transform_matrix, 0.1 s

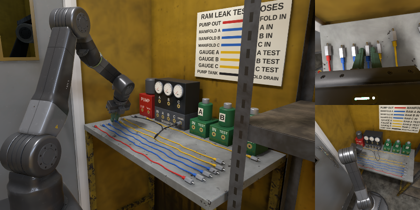R 500 346 28, 1 53 -85, 100 -1 0, 15. Base. Camera -31 -711 376, 59 77 -23, 79 -61 0
matrix: 0.008 1.000 0.010 0.500 0.850 -0.012 0.527 0.346 0.527 0.005 -0.850 0.028; gripper: 0.015
base: 0.000 0.000 0.000

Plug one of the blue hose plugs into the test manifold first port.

matrix: 0.097 0.993 0.064 0.509 0.845 -0.116 0.522 0.336 0.526 0.004 -0.850 0.047; gripper: 0.000
